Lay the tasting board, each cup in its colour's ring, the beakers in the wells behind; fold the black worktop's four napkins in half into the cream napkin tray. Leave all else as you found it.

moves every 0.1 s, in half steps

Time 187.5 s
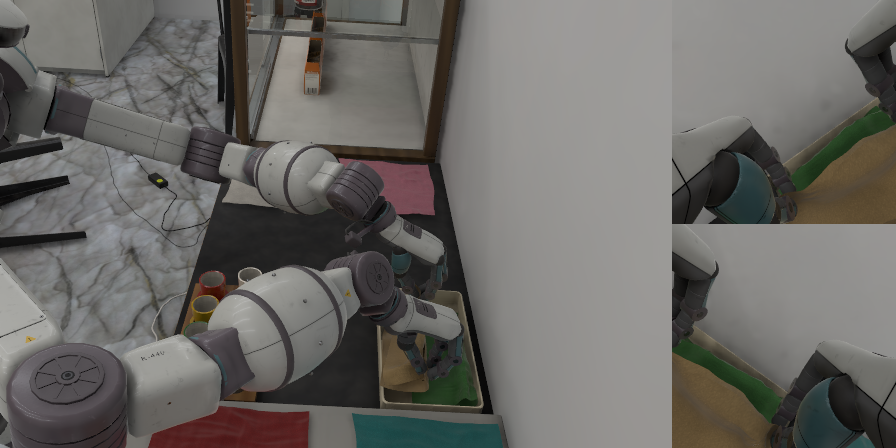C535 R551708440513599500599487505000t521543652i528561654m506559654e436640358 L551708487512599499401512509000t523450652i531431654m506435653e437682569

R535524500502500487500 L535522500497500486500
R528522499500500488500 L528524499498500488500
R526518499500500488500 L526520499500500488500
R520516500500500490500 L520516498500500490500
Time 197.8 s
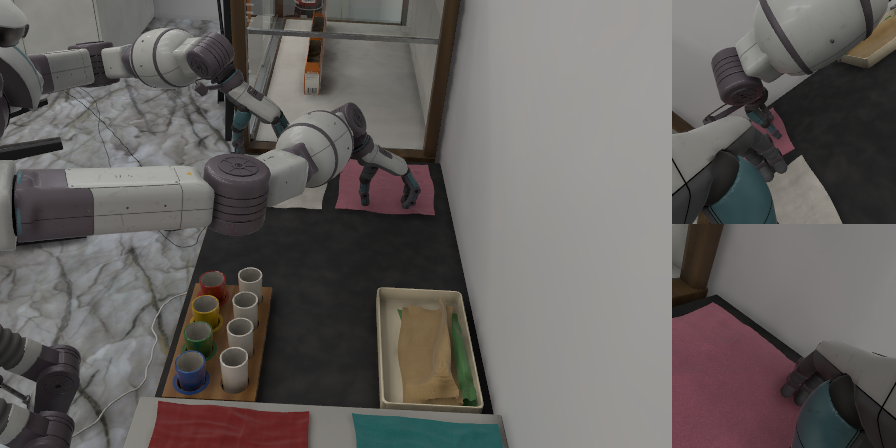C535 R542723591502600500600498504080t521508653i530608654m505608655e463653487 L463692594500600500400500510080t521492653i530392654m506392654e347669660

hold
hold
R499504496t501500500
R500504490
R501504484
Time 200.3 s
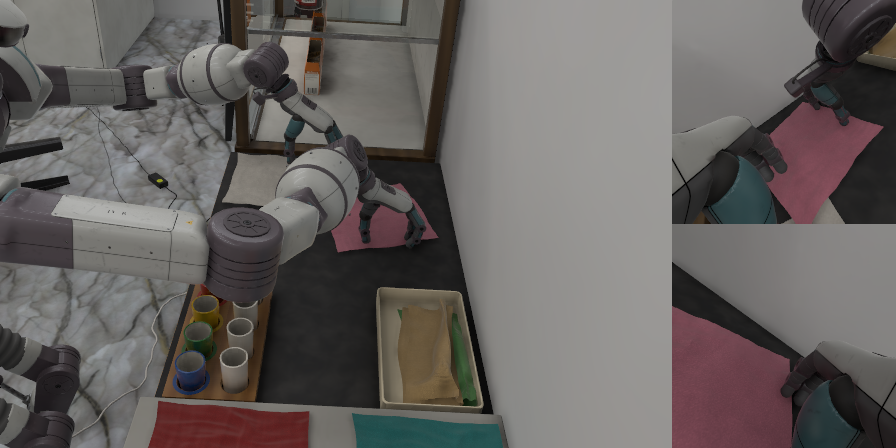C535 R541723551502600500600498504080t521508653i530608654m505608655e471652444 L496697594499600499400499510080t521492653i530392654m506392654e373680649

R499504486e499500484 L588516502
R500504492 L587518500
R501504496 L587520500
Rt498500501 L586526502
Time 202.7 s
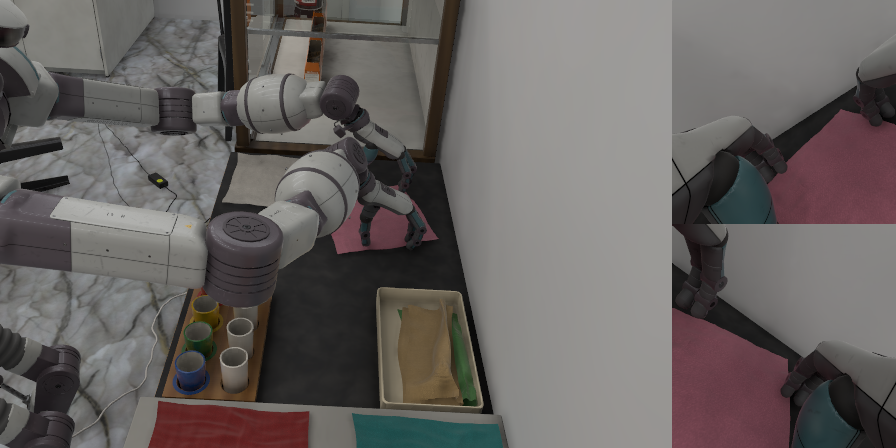C535 R541723550502600500600498505081t519507653i530608654m505608655e471652441 L538714596502600500400502500080t521492653i530392654m506392654e404684626

R499488506500496500500t502501500 L469504510500486500500
R498480509500494500500 L471506509500486502500
R497484507500490500500t502501500 L479506506500488502500
R499490506500486502500 L486506503500492502500e490498510
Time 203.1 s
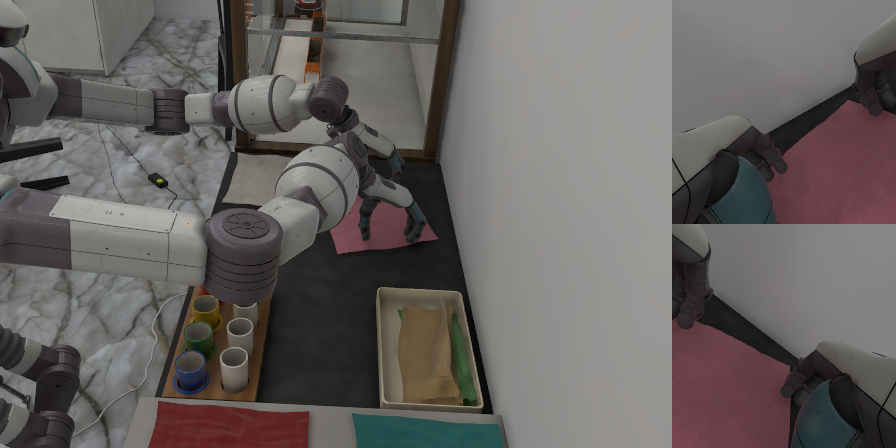C535 R540719551502600500599498511080t521508653i530608654m505608655e471651441 L532715598502600500400502491080t521492653i530392654m506392654e399687629

R499498506500484502500 L490506502500494500500
R500498508500484500500 L491506504500494500500
R499500506500488500500 L487510505500492500500
R499500506500490502500e499494496 L485512505500490500500
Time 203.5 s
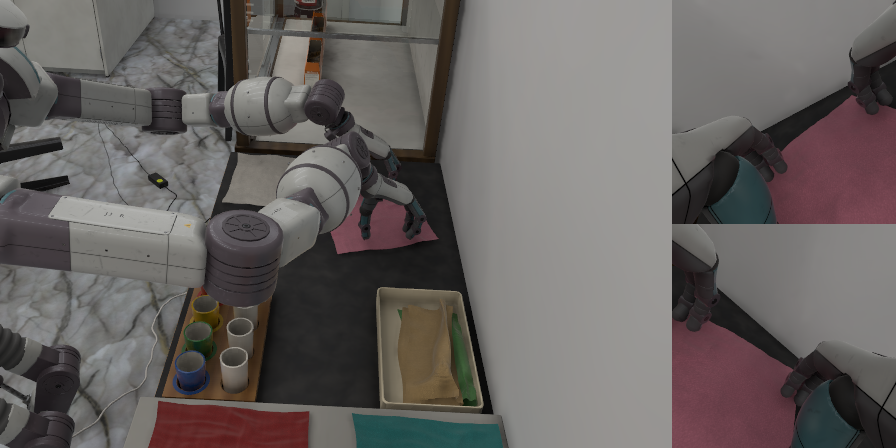C535 R540719553501600500598499521080t521508653i530608654m505608655e471651440 L530716599502600500401502485080t521492653i530392654m506392654e397687631

R499502504500488502500 L487512505500492500500
R499500506500486500500 L491508504500494502500
R499502504500486500500 L494506501500494502500
R501502506500486500500 L496506501500494500500
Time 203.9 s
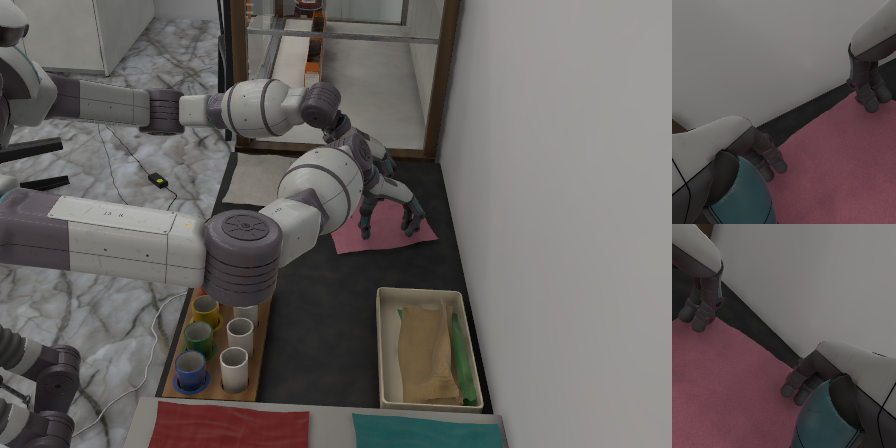C535 R540719554501600500595499531080t521508653i530608654m505608655e471650439 L528718599501600501402501480080t521492653i530392654m506392654e396688631

R501504504500490500500 L496510501
R499506506 L494512501
R499508504500498500500 L496512501
R498510502 L498510502
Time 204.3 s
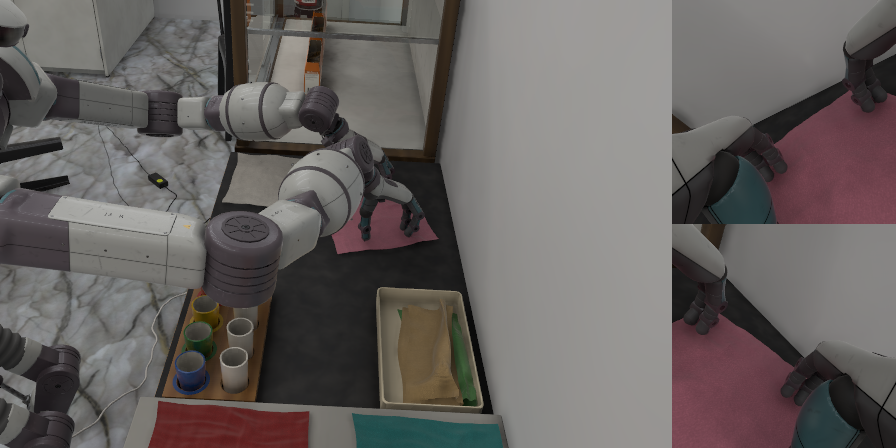C535 R540720555501600500594499534080t521508653i530608654m505608655e471651440 L527720600501600500402501479080t521492653i530392654m506392654e394689632

R500510500 L500510502
R500510500 L500508500
R500508500 L500508498
R500506500 L500506500
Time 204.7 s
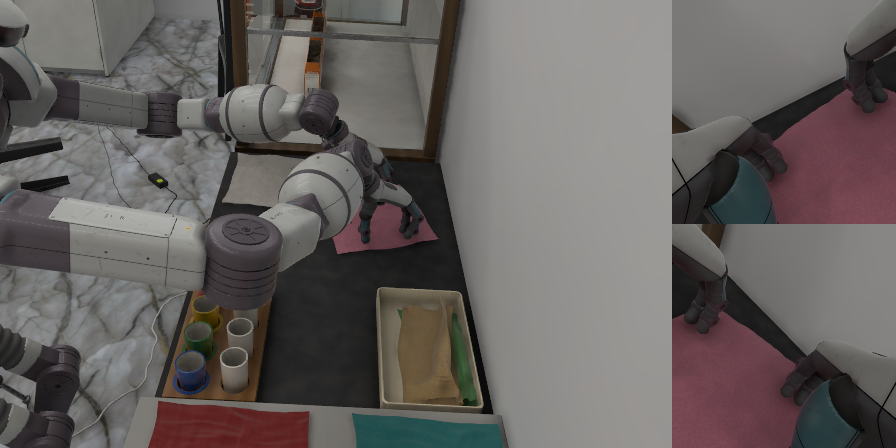C535 R540722555501600500594499534080t521508653i530608654m505608655e471652440 L527722600501600500402501479080t521492653i530392654m506392654e394690631

R500504500 L500506500
R500504500 L500504500
L500504500
R500502500 L500504500
hold
Lt501500500
hold
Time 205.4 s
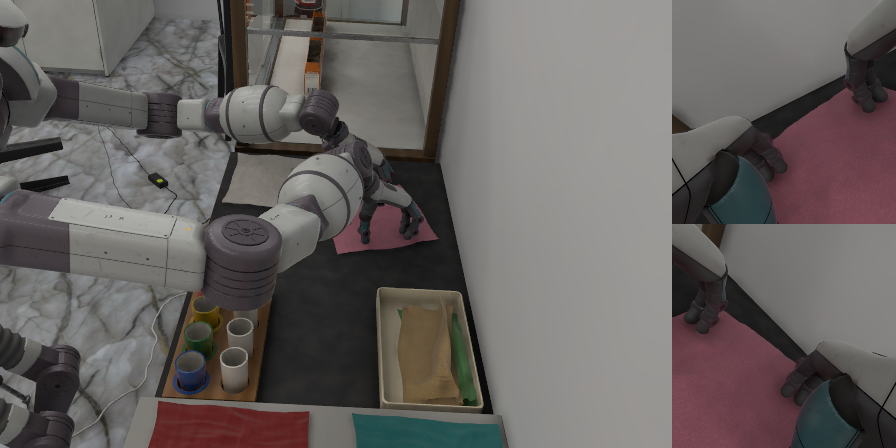C535 R540723555501600500594499534080t521508653i530608654m505609655e471653440 L527723600501600500402501479080t521492653i530392654m506392654e394690631

hold
Rt500504500i500496500m500496500 Lt500496500i500504500m500504500
Rt500507500i500492500m500493500 Lt500493500i500508500m500507500
Rt500510500i500489500m500490500 L500504500t500489500i500510500m500510500
Rt500512500i500489500m500490500 Lt500488500i500511500m500510500
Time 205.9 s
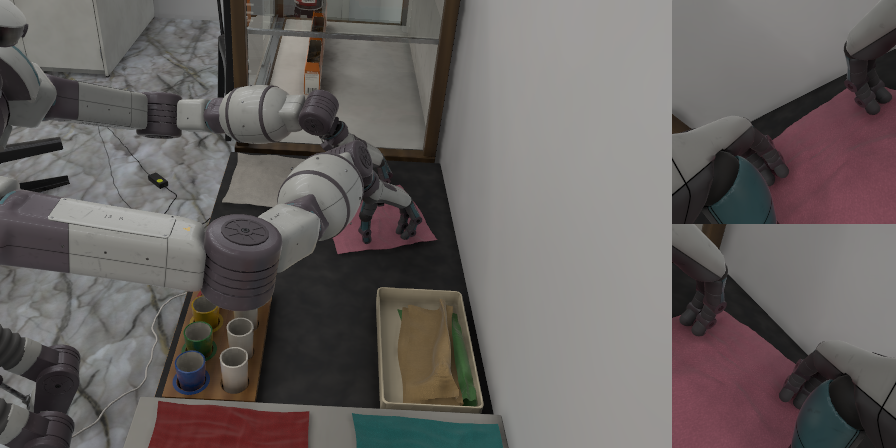C535 R540723555501600500594499534065t521514653i530598654m505600655e471653440 L527723599501600500402501479066t521488653i530401654m506400655e394690631

R502504502t500511500i500495500m500495500 Lt500488500i500505500m500505500
Rt500503500i500497500m500495500 Li500504500m500505500
Rt500503500 Lt501498500m500502500
Rt501504500 Lt501495499i500505499m500503499
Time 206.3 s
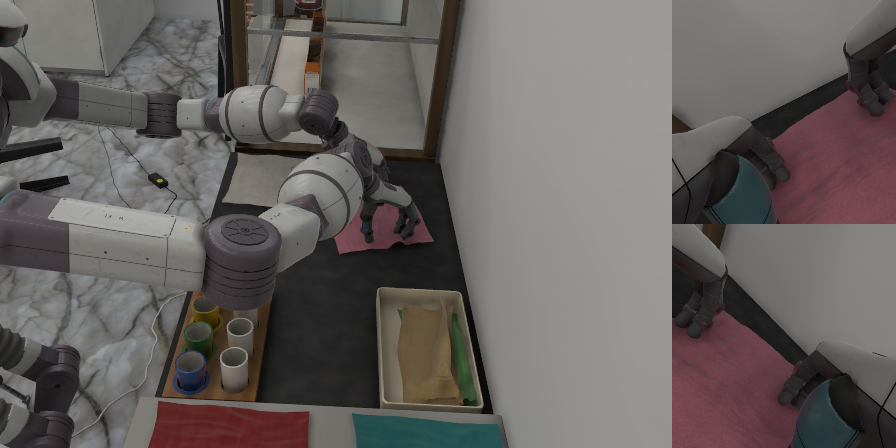C535 R540723555501600500594500534055t521518653i530594654m506594655e471653440 L527723600501600500402501479055t521482653i530407654m506406655e394690631

R502504500500500500500 Lt501492499i500506499m500503499
Rt501503500i500498500m500498500 Lm500504499
Rt501507499i500496500m500497499 Lt501492499i500504500
Rt501510499i500495499m500496499 Lt500498500i500495501m500498501
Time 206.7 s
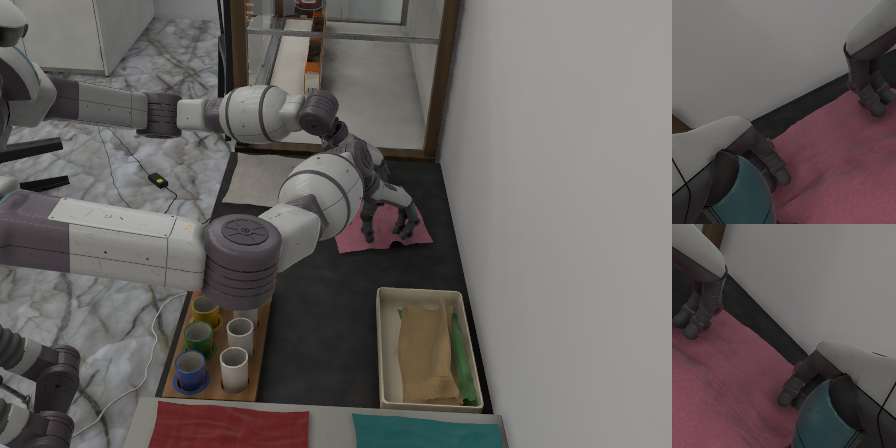C535 R540723555500600500594500534050t521521653i530591654m506591654e471653440 L527723600501600500402501479045t521477653i530413654m506410653e394690631

Ri500495499 Lt500500501
Rt500505500i500497500m500497500
Rt500502500
Rt500501500
R502502500500500500500t500502500i500499500m500498500 L502502500
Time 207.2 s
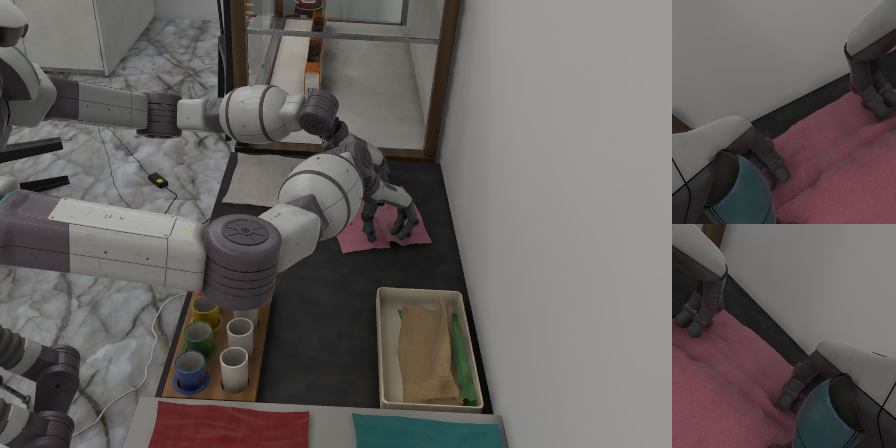C535 R540723555500600500594500534042t522525653i530587654m506588654e471653440 L527723600501600500402501479049t521477653i530407654m506407655e394690631

hold
Ri500499500
Rt500503500i500499500m500499500
Ri500499500
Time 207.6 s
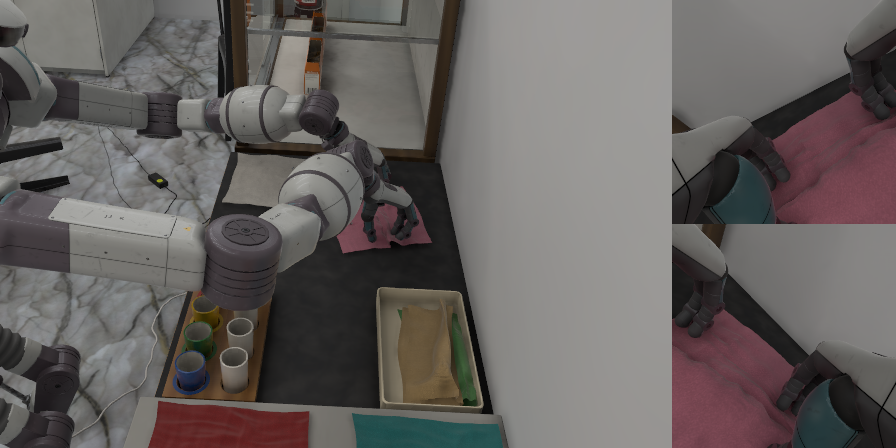C535 R540723555500600500594500534039t522526653i530585654m506586654e471653440 L527722600501600500402501479050t521477654i530407654m506407655e394690631

hold
Rt500501499 L500502502t500502500i500498500m500498500
R500502502t500501500 L500500502500500498500t500506500i500495500m500495500
L503500504t500511499i500492500m500492500
L505500503t500512499i500493500m500493500
L509500502t500509499
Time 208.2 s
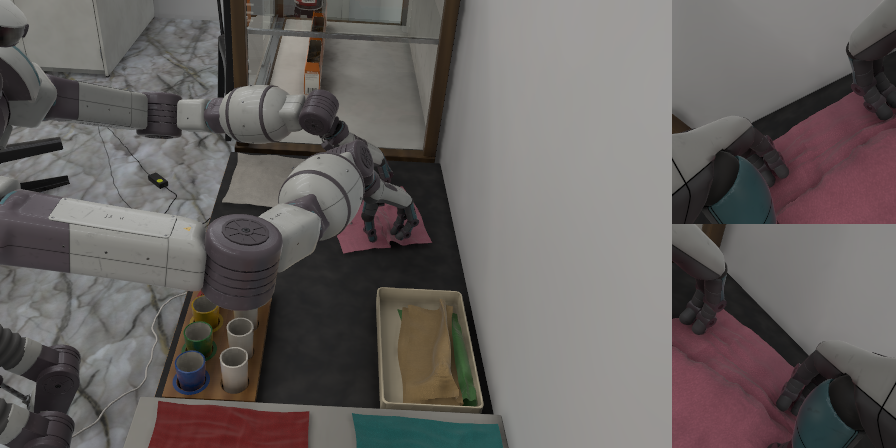C535 R540723555500600500594500534039t521527653i530585654m506586654e471653440 L528722600502600500402502479067t521487653i530400655m506399655e394690631

L508500500t500502500
L506500501t500498501
L504500501t500496501
L504500501
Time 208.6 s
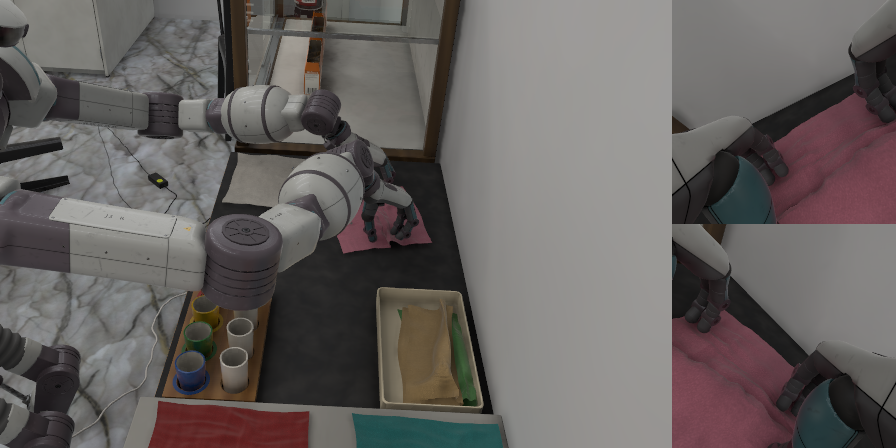C535 R540723555500600500594500534038t521527653i530585654m506586654e471653440 L529722600502600500402502479069t521488653i530398654m506398655e395690631

L502502502500500502500
hold
L500504502498500502500
hold
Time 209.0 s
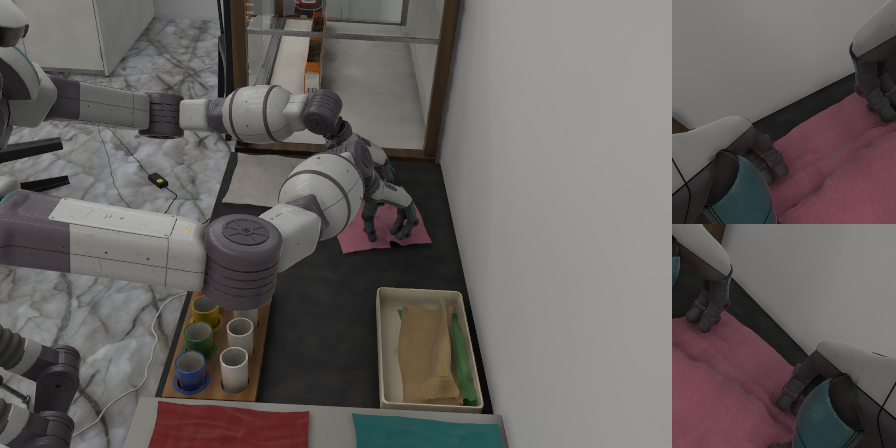C535 R540723555500600500594500534038t521527653i530585654m506586654e471653440 L529723600501600500402501479068t521487654i530398654m506398655e396690630

L502506502500500502500
Lt500500499
L500506500m500499500
hold
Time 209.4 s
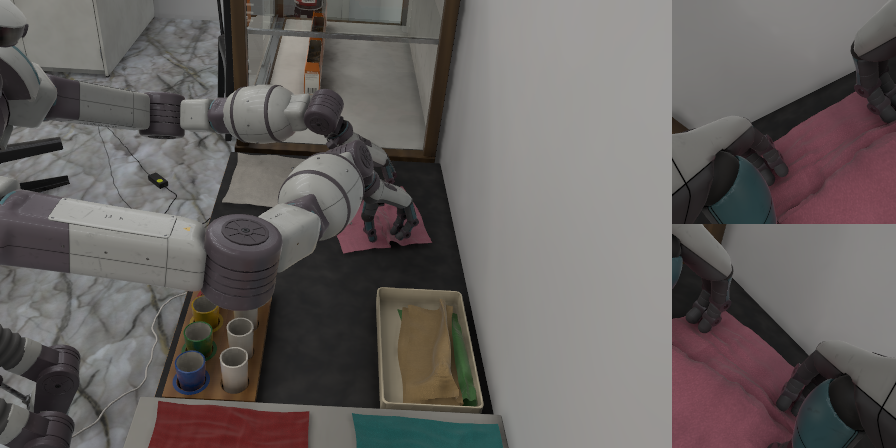C535 R540723555500600500594500534038t521527653i530585654m506586654e471653440 L529723600500600500402500479068t522487653i530398654m506399654e396690630

hold
R502504500 Lt500499500i500501500
R504504499t500503499i500498500m500498500 L498504500t500495500i500504500m500504500
Rt500507499i500496500m500497500 Lt500492500i500508500m500507500
Rt500508499i500496500 L498506500t500489500i500510500m500511500
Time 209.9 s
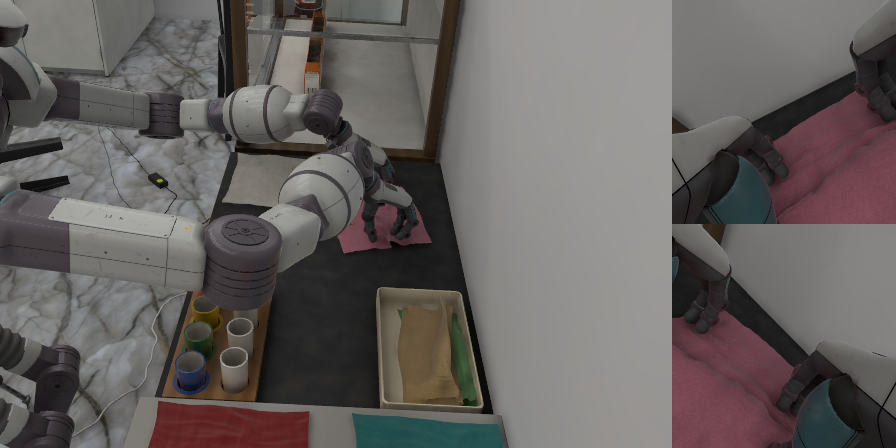C535 R540723555500600500594500535037t522527653i530584654m506585654e471653440 L529723600500600500402500479064t522484653i530401655m506399654e396690630

Rt500508499i500496500m500497500 L498506498t500489500i500511500m500512500
Rt500506499i500496499 L496506499t500489500i500512500m500511500
Rt500505499m500497499 Lt500491500i500512500m500510500
Rt500504500i500496500m500497500 Lt500491500i500500499m500506500
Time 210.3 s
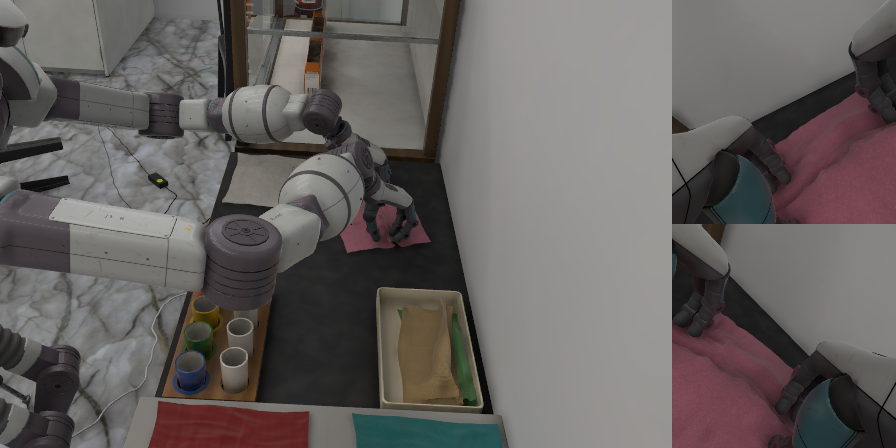C535 R540723555500600500594500534024t522535652i530579653m506581654e471653440 L529723600500600500402500479038t522471653i530411655m506415654e395690630

Ri500498500 L496506501t500491500i500498499m500504500
Rt500504500i500498500m500498500 L496506499t500502500i500504499m500499500
Rt500504499i500497499m500497499 L498506500t500500499i500508500m500501500
Rt500504499 Lt500497498i500510499m500502499
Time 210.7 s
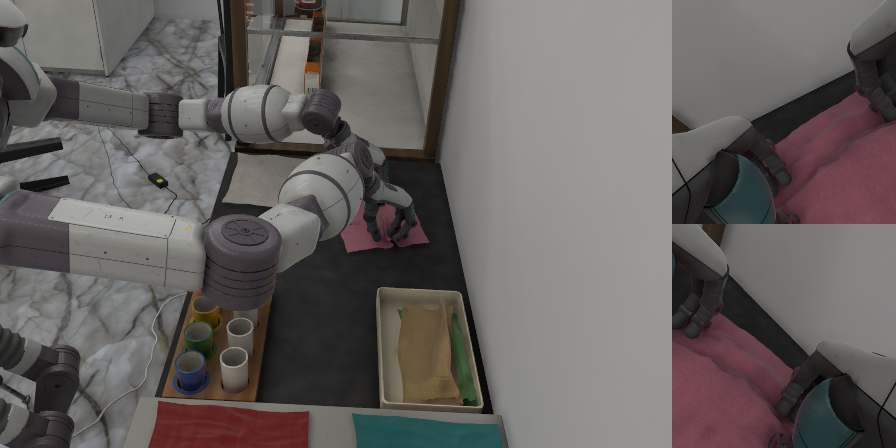C535 R540723555500600500594500534020t522537652i530576653m506579654e471653440 L528723600500600500402500479031t522467653i530413654m506418654e395690631

Ri500498500m500498500 L498506500t500496499i500507499
Lt500496500m500502500
Ri500499500m500499500
Rt500503500i500499500m500498500 L498504500t500497500i500504500m500502500
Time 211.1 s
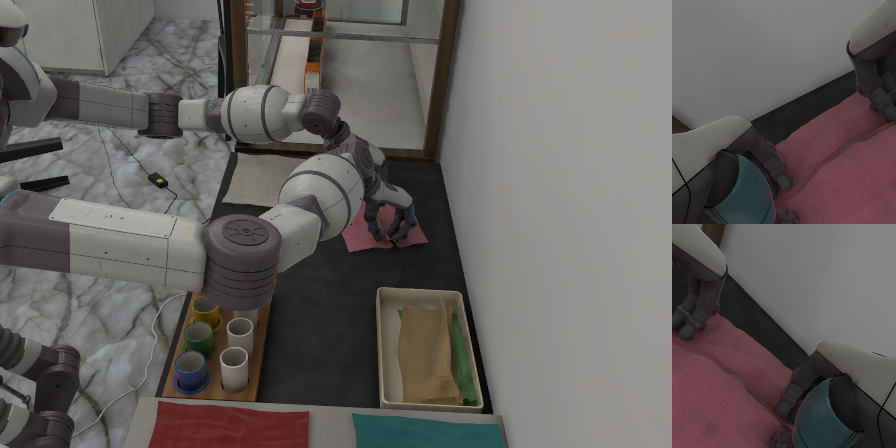C535 R540723555500600500594500534015t522540652i530574653m506577654e471653440 L528723600500600500402500479022t522463652i530421654m506420654e395690631

Lt500497500i500503500m500503500
Li500503500
Rt500501500 Lt500496500i500503500m500503500
Rt500499500 Lt500496499i500503499
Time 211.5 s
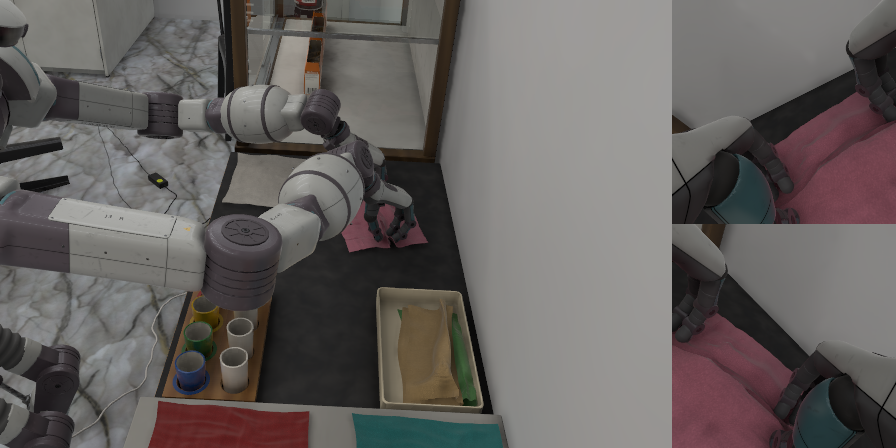C535 R540723555500600500594500534013t522541652i530573653m506575654e471653440 L527723600500600500402500479017t522462652i530424654m506423654e395690631

Ri500501501 Lt500496499i500503499m500503499
Rt500498501 Lt500497500i500502500m500502500
Rt500498501i500501501m500500501 Lt500499500i500500501m500501500
Lt500500501
Rt500501500i500499500m500498500
Rt501509498i500494498m500495499 L502498500t499507501i500493501m500493502
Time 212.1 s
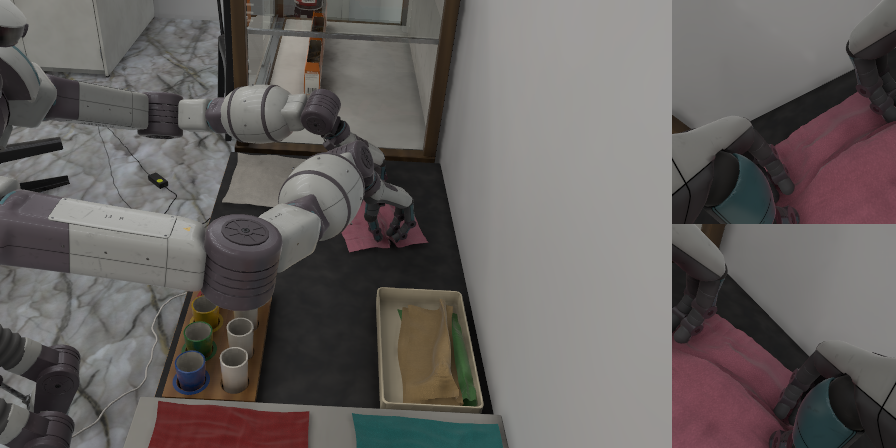C535 R540723555500600500594500534013t522540653i530573654m506574654e471653440 L527723600500600500402500479015t522461653i530426654m506426654e395690631

Rt502518495i500488496m500493498 L502494502t499519501i500480501m500480502
Rt502524491i500485494m501491496 L502488502t499525500i500479500m500475500
R500500500t502518493i500488496m501493497 L500486500t500520499i500479499m500484499
L500486500t500511499m500488499
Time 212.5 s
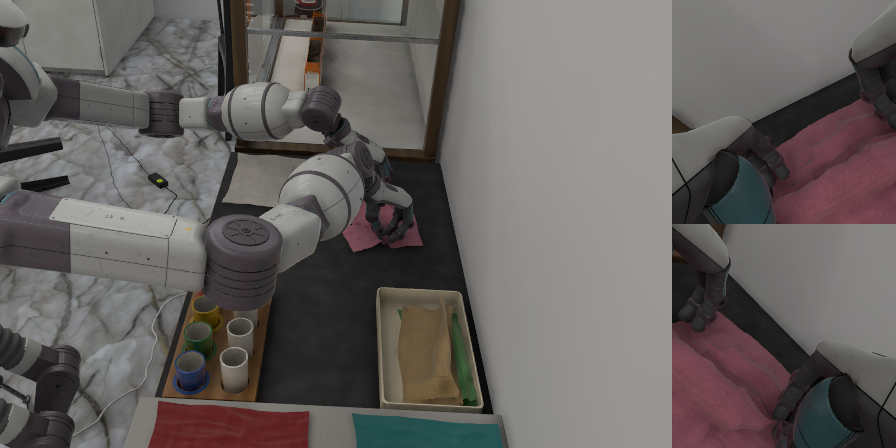C535 R540723555500600500594500534000t523549650i530568653m507567652e471653440 L528720600500600500402500479064t521485653i530400654m506401654e395689631

Rm500496499 L500490500i500493500
Rt502518493i499487495m500496499 L500492500
L500496500
Ri499486495m500497499 L500496500
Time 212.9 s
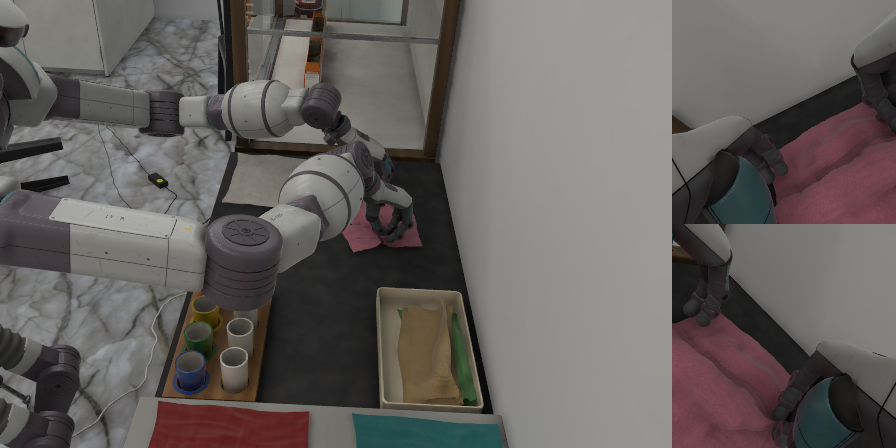C535 R540723555500600500594500534000t523550650i530568653m507564651e471653440 L528719600500600500402500479072t521488653i530396655m506396654e395689631

Rt502519493m500497499
R500500500i499485494m500496499
hold
Rt502520493m500496499
Rt502520492
Ri498484494m500495498
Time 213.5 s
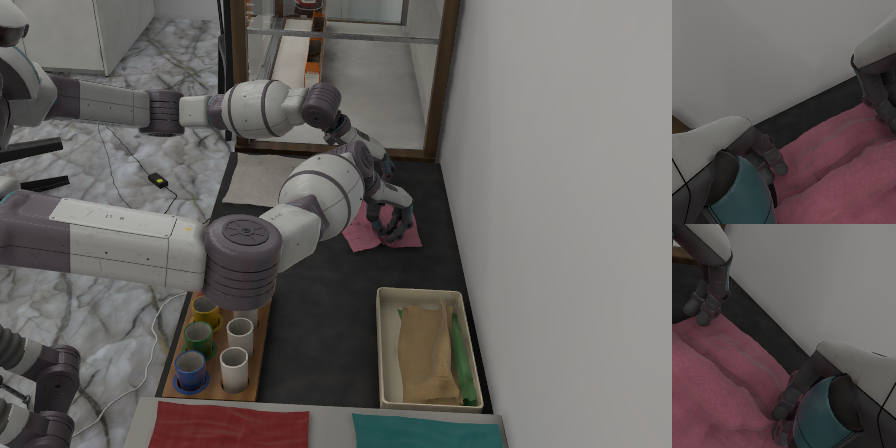C535 R540723555500600500594500534000t523550651i531568654m506564652e471653440 L528719600500600500402500479072t521488653i530396655m506396654e396689631

Rt502520492i498483494
Ri499483493
Rt503521492i500483493
Rt503522491i500482493m501495498
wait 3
Rt502523491m500494497
L502502498
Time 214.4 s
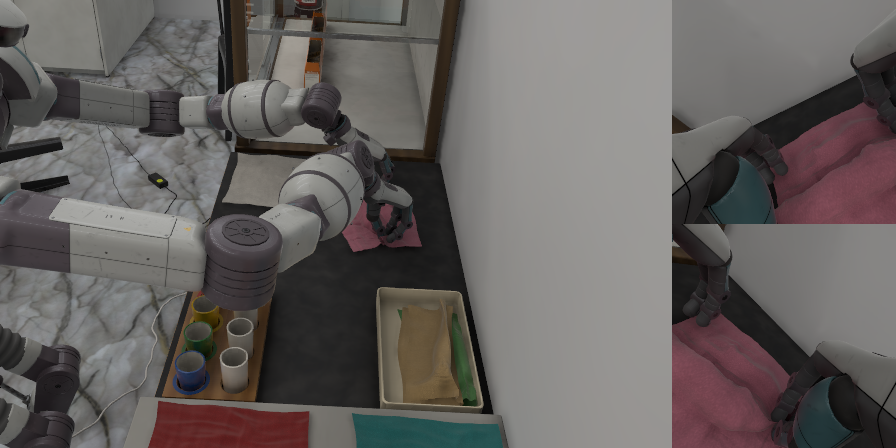C535 R540723555500600500594500534000t523549652i531567655m506563653e471653440 L528719600500600500402500479072t521488653i530396655m506396654e396689631

L500506492
L500508492
L501510496
L502510500
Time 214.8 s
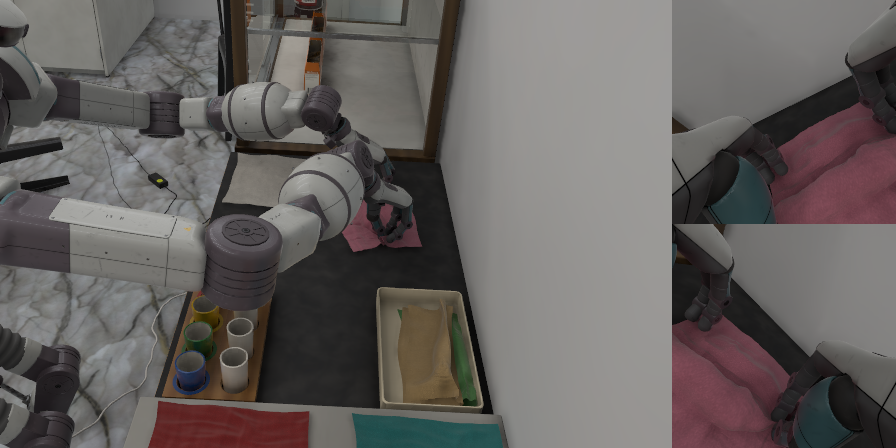C535 R540723555500600500594500534000t523550652i531567655m506563653e471653440 L528720599500600500402500479072t521488653i530396655m506396654e396689630

L500512500
Ri498482492 L500510500
L500508500
hold
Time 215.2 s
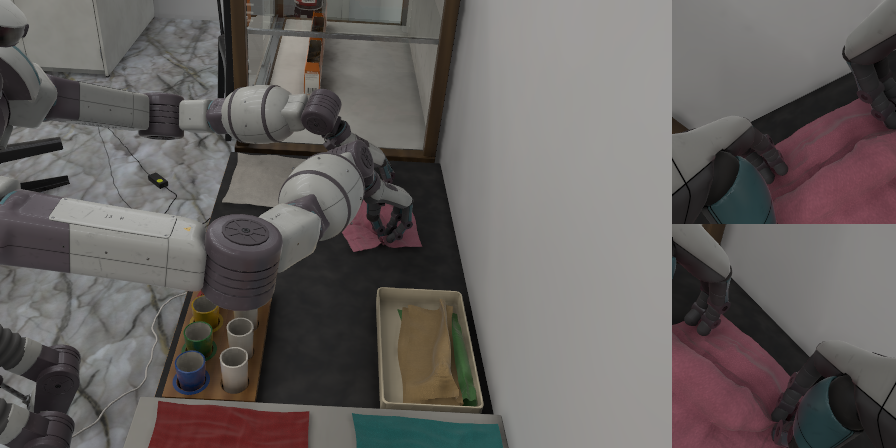C535 R540723555500600500594500534000t522550652i530567655m506563653e471653440 L528722599500600500402500479072t521488653i530396655m506396654e395690630

L500504500
hold
hold
hold
Lt500494500i500504500m500503500
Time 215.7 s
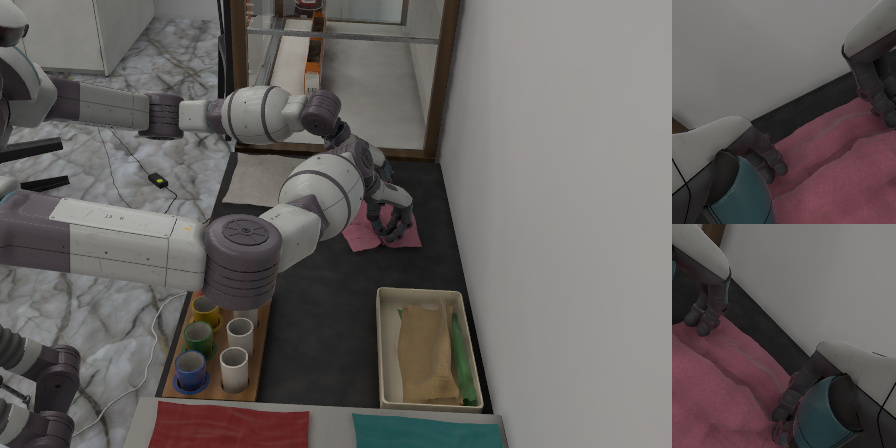C535 R540723555500600500594500534000t522550652i530567655m506563653e471653440 L528723599500600500402500479072t521488653i530396655m506396654e395691630

Lt500492500i500505500m500505500
Li500505500
Lt500496500i500505500m500505500
Lt500497500i500505500m500505500
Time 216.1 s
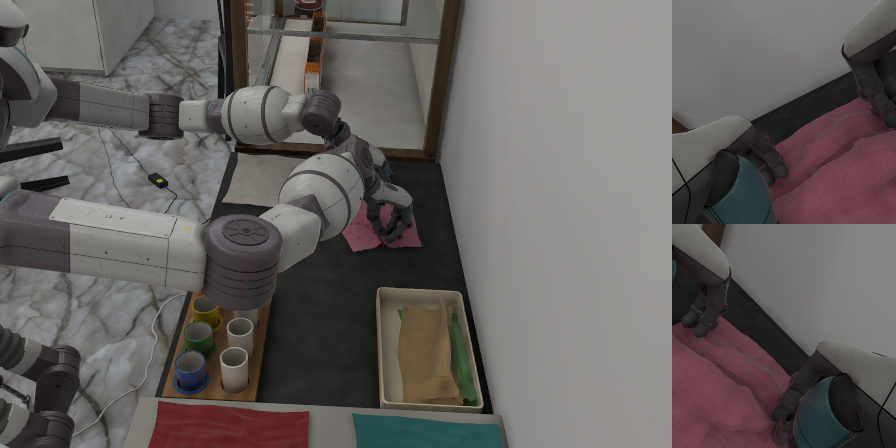C535 R540723555500600500594500534000t522550652i530567655m506563653e471653440 L528723599500600500402500479059t521481653i530402655m506401654e395691630

Lt500497500i500505500m500505500
Lt500497500i500505500m500505500
Lt500497500i500505500m500505500
Lt500497500i500505500m500505500
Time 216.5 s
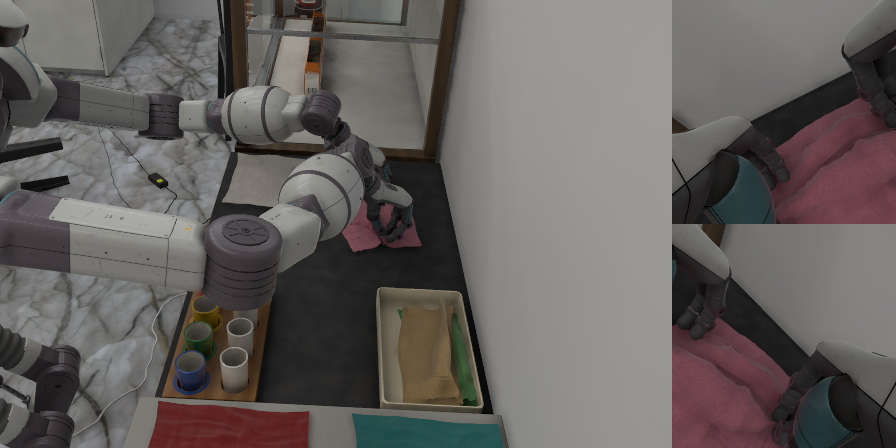C535 R540723555500600500594500534000t522550652i530567655m506563653e471653440 L528723599500600500402500479049t521477653i530408655m506407654e395691630

Lt500497500i500505500m500505500
Lt500497500i500505500m500505500
Lt500497500i500505500m500505500
Lt500496500i500505500m500505500
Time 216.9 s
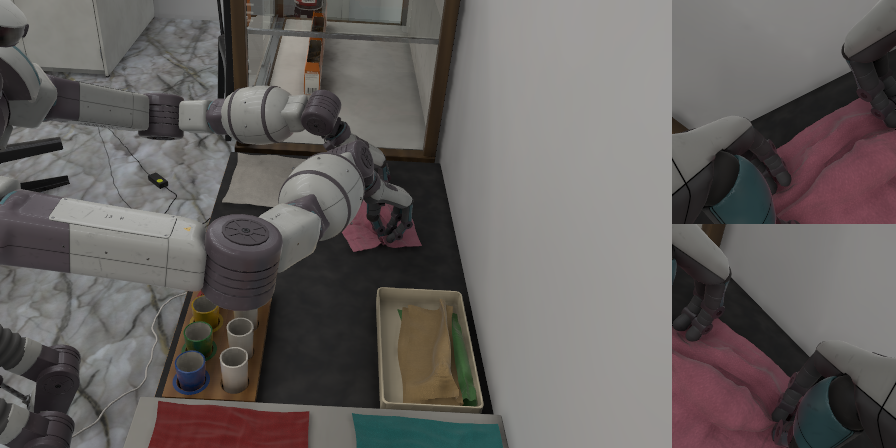C535 R540723555500600500594500534000t522550652i530567655m506563653e471653440 L528723599500600500402500479040t521474653i530414655m506414654e395691630

Li500506500m500505500
Lt500496500i500506500m500505500
Lt500496500i500506500m500505500
Lt500496500i500506499m500505500
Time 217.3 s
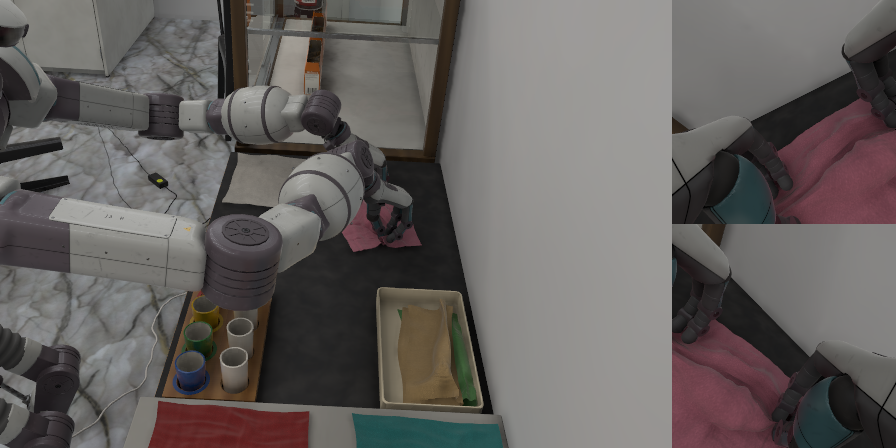C535 R540723555500600500594500534000t522550652i530567655m506563653e471653440 L528723599500600500402500479030t521470653i530420655m506419654e395691630

Lt500496500i500507499m500505500
Lt500496500i500506500m500505500
Lt500496500m500505500
Lt500495500i500505500m500505500
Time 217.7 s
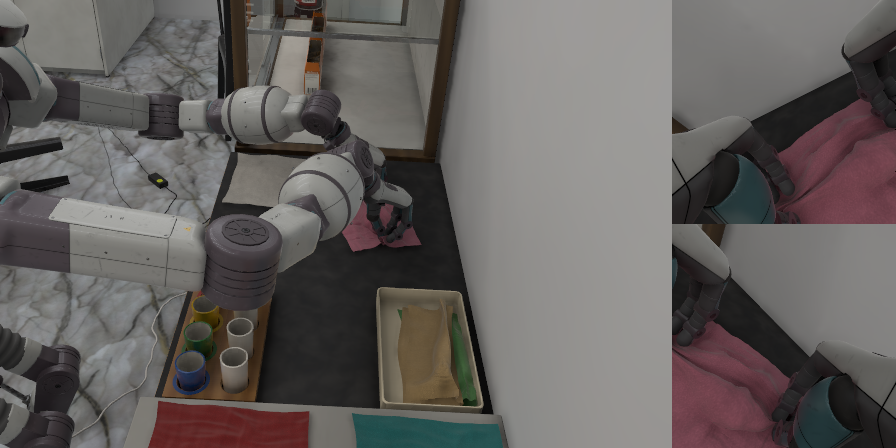C535 R540723555500600500594500534000t522550652i530567655m506563653e471653440 L528723599500600500402500479018t522465653i530427655m506427654e395691630

Lt500495500i500506500m500505500
Lt500495500i500507500m500505500
Lt500495500i500507499m500505500
Lt500495500i500508499m500505500
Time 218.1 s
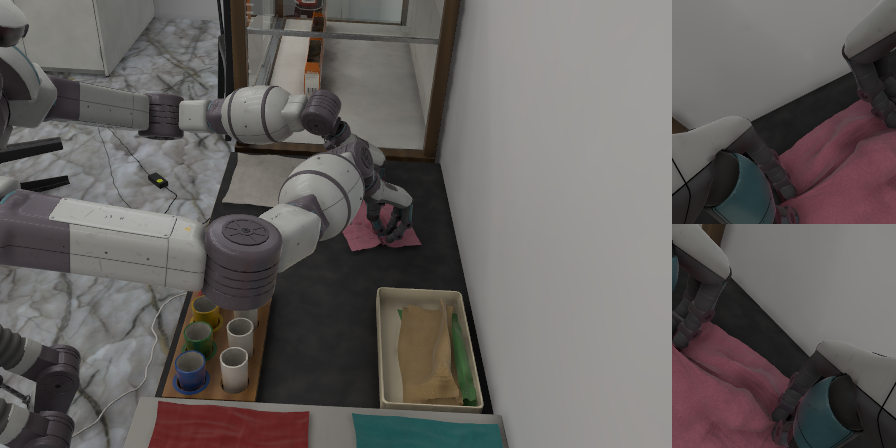C535 R540723555500600500594500534000t522550652i530567655m506563653e471653440 L528723599500600500402500479006t522460653i530433655m506433655e395691630

Lt500495500i500506499m500505500
Lt500494500m500505500
Lt500493500
Lt500495499i500504499m500502499
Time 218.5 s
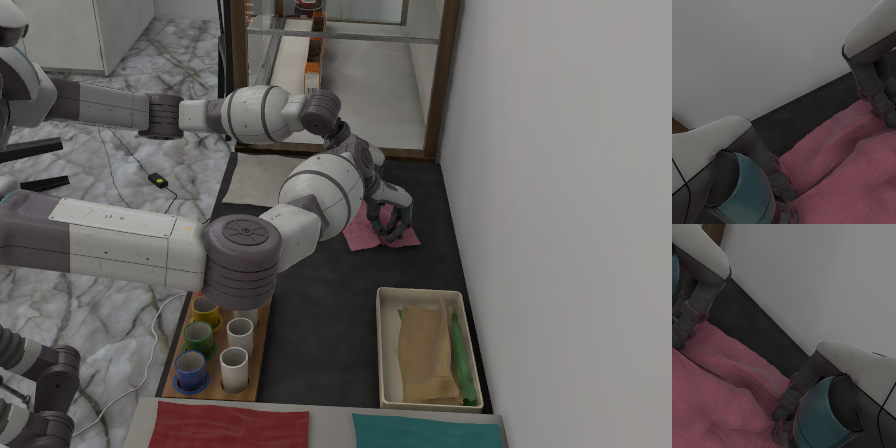C535 R540723555500600500594500534000t522550652i530567655m506563653e471653440 L528722599500600500402500479000t522458654i530437655m506438655e395691630

Lt500490497i499506498m500503498
Lt500487496i499509497m500505498
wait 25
Lt501481494i499512495m501506497
Lt503472490i499518492m501509495
Lt503469488i499520491m501510494
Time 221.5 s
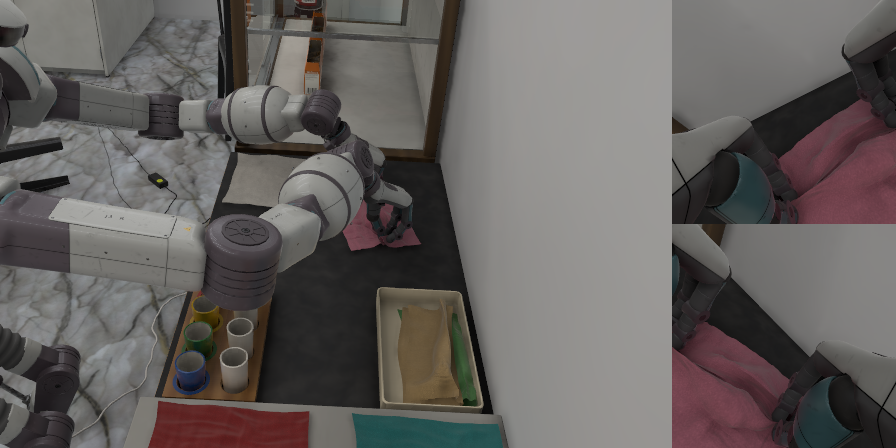C535 R540723555500600500594500534000t522550652i530567655m506563653e471653440 L528723599500600500402500479000t522456654i529437655m505439655e395691630

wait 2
Lm502509495
R500500500 L502500502
R500496500 L502498502
R500494500 L500496500
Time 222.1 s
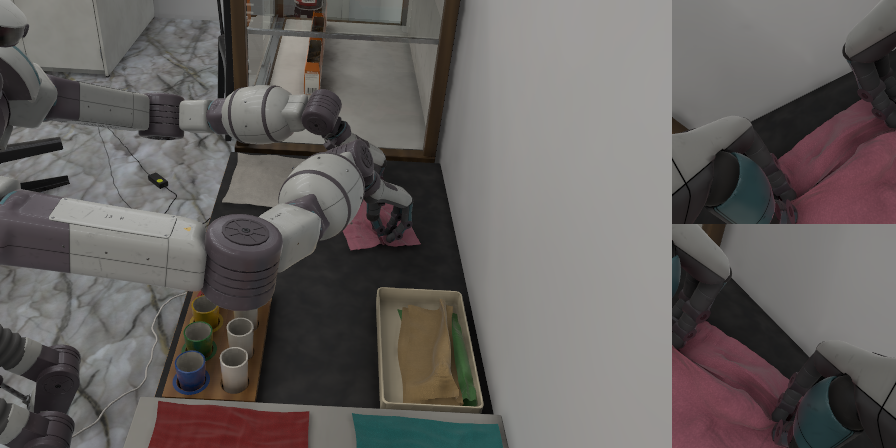C535 R540722555500600500594500534000t522550652i530567655m506563653e471653440 L528722599500600500402500479000t521456654i528437655m506439654e395690630

R502492500 L500494500
R500490500 L500490500
R500488500 L500488500
R500488500 L500488500
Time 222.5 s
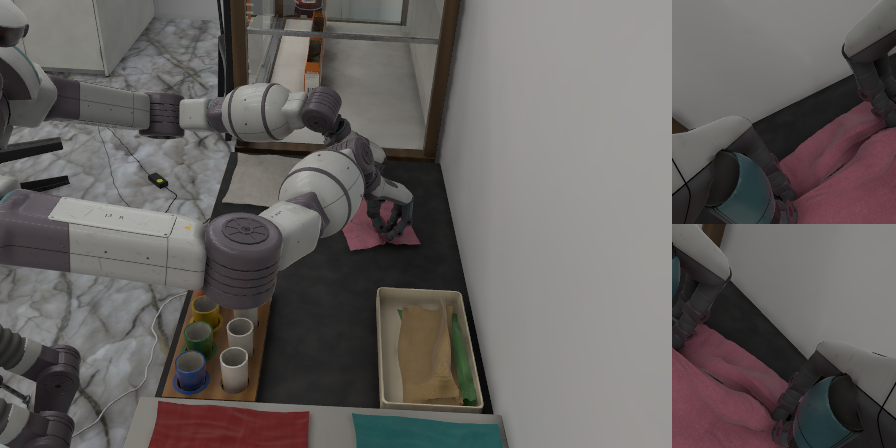C535 R540720555500600500594500534000t522550652i530567655m506563653e471652440 L528720599500600500402500479000t521456654i528437655m506439654e396690630

R500486500 L500486500
R500484500 L500484500
R500484500 L500484500
R500484500 L500484500
